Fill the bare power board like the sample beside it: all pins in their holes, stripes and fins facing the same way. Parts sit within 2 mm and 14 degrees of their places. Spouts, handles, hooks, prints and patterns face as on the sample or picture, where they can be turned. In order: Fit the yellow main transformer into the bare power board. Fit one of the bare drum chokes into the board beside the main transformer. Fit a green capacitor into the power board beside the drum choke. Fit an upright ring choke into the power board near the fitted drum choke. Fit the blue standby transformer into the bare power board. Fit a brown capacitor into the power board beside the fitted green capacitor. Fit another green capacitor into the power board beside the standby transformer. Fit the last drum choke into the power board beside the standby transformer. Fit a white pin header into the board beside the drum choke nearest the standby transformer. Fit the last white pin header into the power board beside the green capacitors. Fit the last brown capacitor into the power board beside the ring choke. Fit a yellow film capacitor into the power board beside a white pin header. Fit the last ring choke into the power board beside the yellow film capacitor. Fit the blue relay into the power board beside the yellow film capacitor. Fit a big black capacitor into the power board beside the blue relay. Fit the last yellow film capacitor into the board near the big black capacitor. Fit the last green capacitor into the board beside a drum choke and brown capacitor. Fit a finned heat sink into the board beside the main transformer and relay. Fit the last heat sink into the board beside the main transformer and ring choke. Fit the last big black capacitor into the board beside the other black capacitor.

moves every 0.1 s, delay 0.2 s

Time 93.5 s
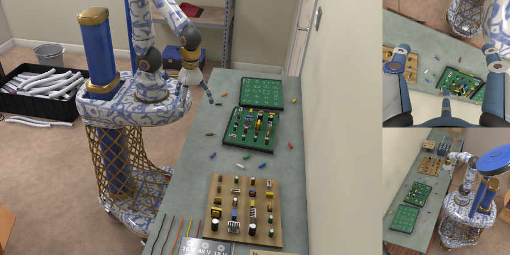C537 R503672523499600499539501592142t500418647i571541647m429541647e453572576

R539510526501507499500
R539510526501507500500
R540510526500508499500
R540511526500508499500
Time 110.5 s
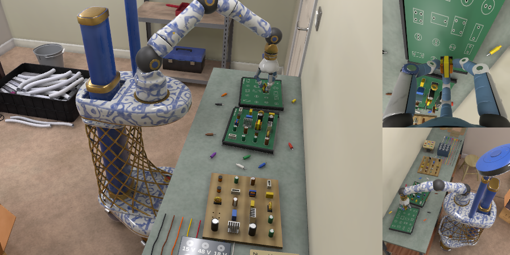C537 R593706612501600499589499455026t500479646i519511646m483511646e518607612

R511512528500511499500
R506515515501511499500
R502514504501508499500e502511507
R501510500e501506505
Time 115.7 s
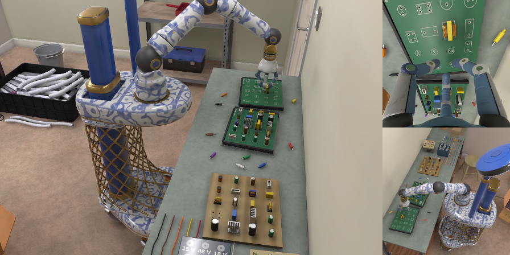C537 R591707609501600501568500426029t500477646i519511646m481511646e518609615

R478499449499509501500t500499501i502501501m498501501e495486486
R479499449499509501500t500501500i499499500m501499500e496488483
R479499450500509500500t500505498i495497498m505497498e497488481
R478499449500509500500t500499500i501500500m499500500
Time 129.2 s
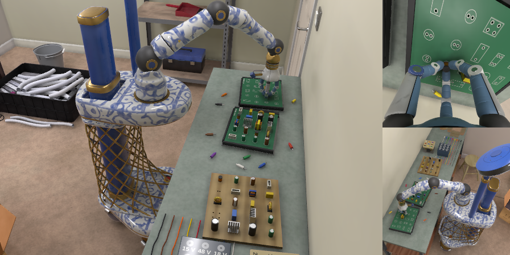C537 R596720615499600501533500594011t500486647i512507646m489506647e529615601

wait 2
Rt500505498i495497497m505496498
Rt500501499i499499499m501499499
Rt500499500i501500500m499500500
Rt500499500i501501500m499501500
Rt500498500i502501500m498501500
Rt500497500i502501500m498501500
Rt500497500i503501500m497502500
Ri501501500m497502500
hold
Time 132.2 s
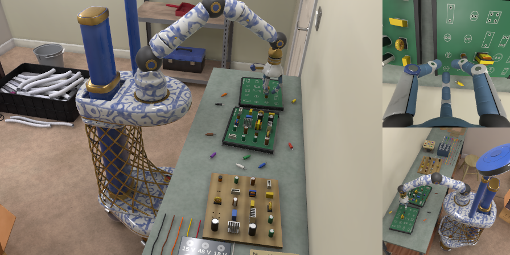C537 R594707601499600501562500579023t500481647i517510647m483509647e524606596

R496498469499521500500
R496498469499521501500
R496498470500521500500
R496499469500521500500
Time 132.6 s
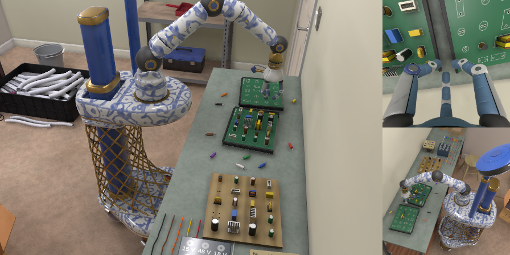C537 R593706588499600500583500556023t500481647i517510647m483509647e523603592

R496499470499520500500
R496500469499520501500
R496500470500521500500e502501495
R496500469500521500500
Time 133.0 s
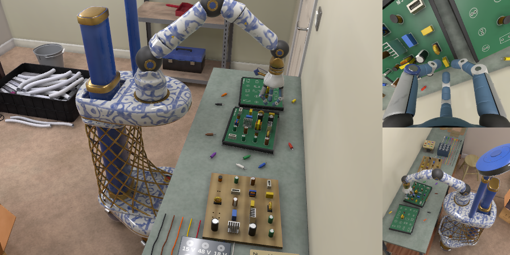C537 R591706575499600500596500529023t500481647i517510647m483509647e522602588

R496499469499521500500
R496499469499521500500
R496499469500521500500
R496499469500521500500
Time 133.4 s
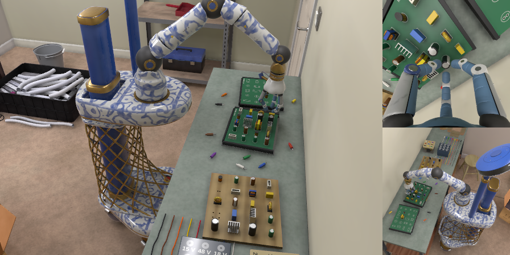C537 R590706562499600500600501498023t500481647i517510647m483509647e523602585

R496499469499521500500
R496500469499521500500
R496500470500520500500
R496500470500520500500
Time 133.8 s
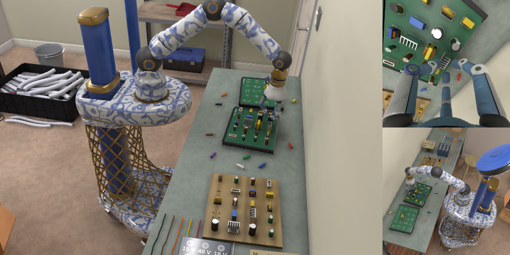C537 R588705549499600500595501468023t500481647i517510647m483509647e524603581

R496499469499521500500
R496499469499521500500
R496499469500521500500
R496499469500521500500
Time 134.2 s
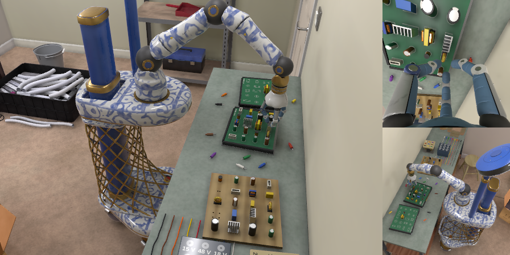C537 R586705536499600500581501441023t500481647i517510647m483509647e526605576

R496500470499521500500
R496500470499521500500
R496499470500520500500
R496499469500521500500e505511487
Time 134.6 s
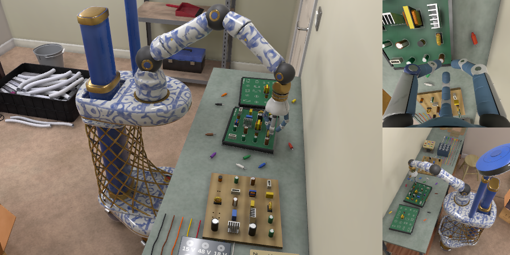C537 R585705523499600500559501420023t500481647i517510647m483509647e527609571

R496500469499521499500e505512488
R496500469499521499500
R496500469499521500500
R496500469500520500500
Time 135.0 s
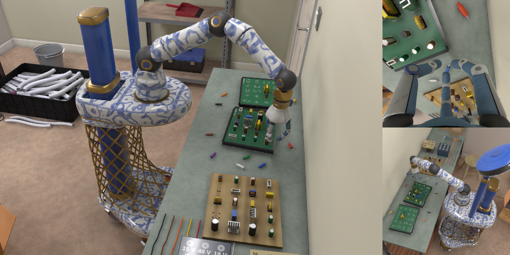C537 R583705510499600500532500405023t500481647i517510647m483509647e529613565

R496501469500520500500
R496501469499521500500
R496502470499521500500
R496503470499521499500
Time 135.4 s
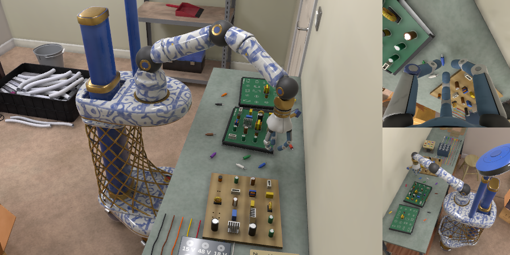C537 R581705497499600501503501400023t500481647i517510647m483509647e530619557

R496505469500519499500
R496507471500517500500
R498509478499514500500
R498510486499511500500
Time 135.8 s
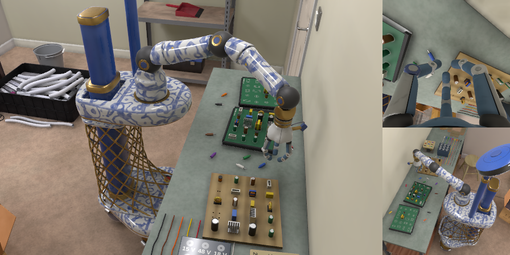C537 R579707484499600500474500403023t500481647i517510647m483509647e530626548

R499506493500506499500
hold
hold
hold
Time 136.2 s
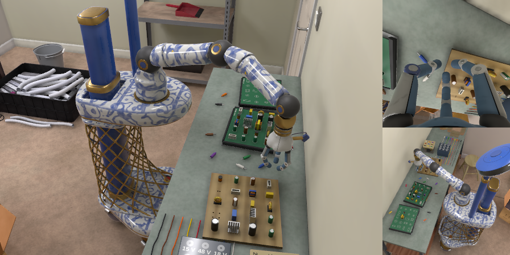C537 R579710479500600500461500408023t500481647i517510647m483509647e530632542

hold
B500494500
B500484500
B500473500
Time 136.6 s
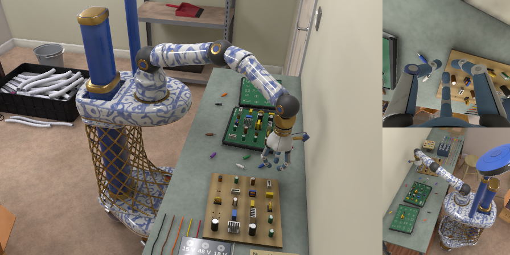C537 R579710479500600500461500408023t500481647i517510647m483509647e529631542

B500463500
B500454501
B500448501
B500445501
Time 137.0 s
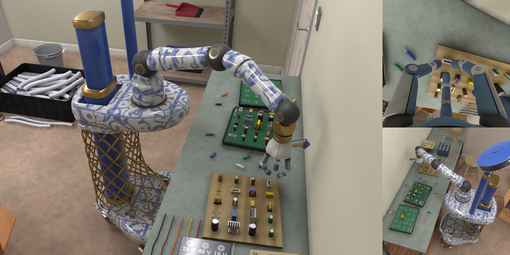C537 R576710467500600500462500408023t500481647i517510647m483509647e527631532

B500446500
B500447501
B500451501
B500457501
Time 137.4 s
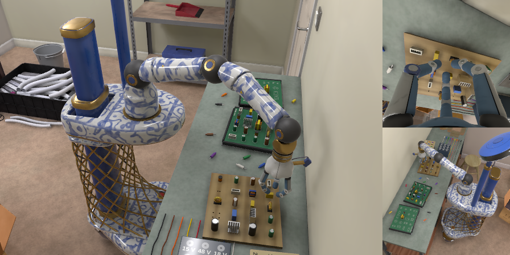C537 R571710445500600500462500408023t500481647i517510647m483509647e522631511

B499466500
B499477500
B500489500
hold
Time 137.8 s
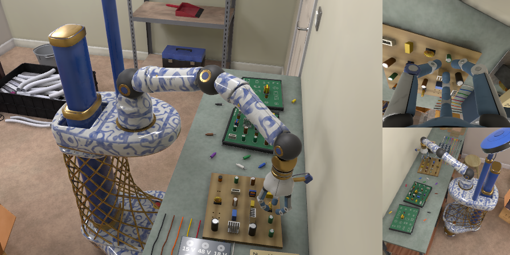C537 R567710429500600500462500408023t500481647i517510647m483509647e518631493

hold
hold
hold
hold
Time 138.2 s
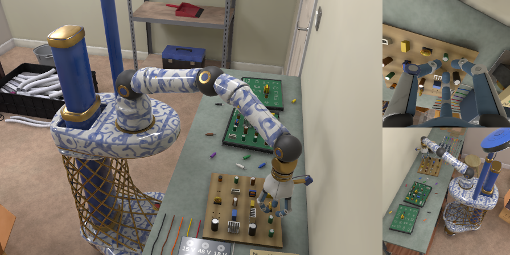C537 R567710428500600500462500408023t500481647i517510647m483509647e518631490

R500501501
R501503501
R501504501
R501504501
R501503501
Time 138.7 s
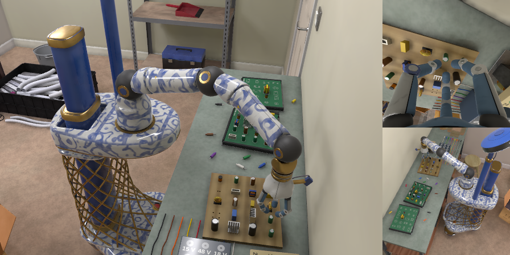C537 R567711428500600500462500408023t500481647i517510647m483509647e518632490

hold
hold
hold
hold
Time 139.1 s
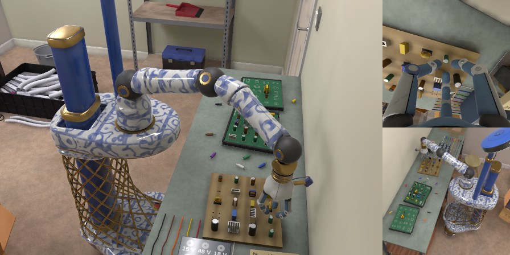C537 R568712428500600500462500408023t500481647i517510647m483509647e518632490

R499504500499500500500
R498508501
R499510501
R500510500
R500510500
R500510500
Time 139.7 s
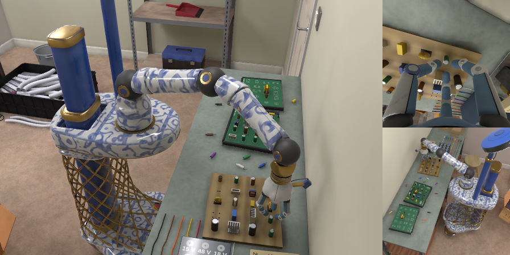C537 R567715429500600499462499408023t500481647i517510647m483509647e519633491

R500510500
R500509500
R500507500
R500505500
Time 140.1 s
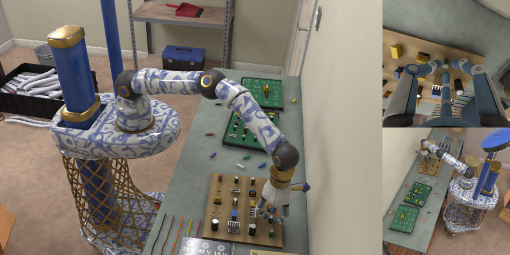C537 R567719429500600499462499408023t500481647i517510647m483509647e519635491

hold
hold
Rt500503500i498498500m504498500
Rt500505500i496497500m506497500
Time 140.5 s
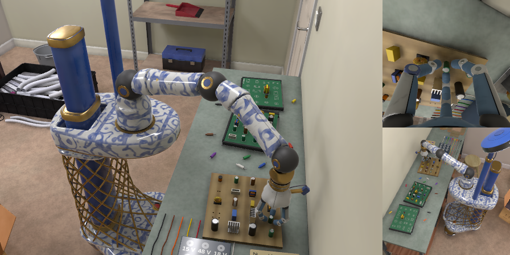C537 R567721429500600499462500408023t500481647i517510647m483509647e519636490

Rt500505500
Rt500505500i496498500m506497499
Rt500505500i496498500m506497499
Rt500502499i498499499m503498498
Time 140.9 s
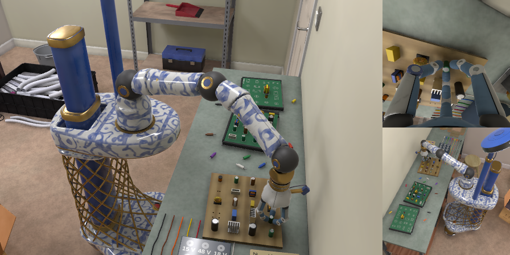C537 R567721429500600499462499408016t500484647i515508647m487508647e519636490

Rt500504497i494496496m507496496
Rt500508495i490494493m511493493
Ri490495494m510494494
Ri491495495
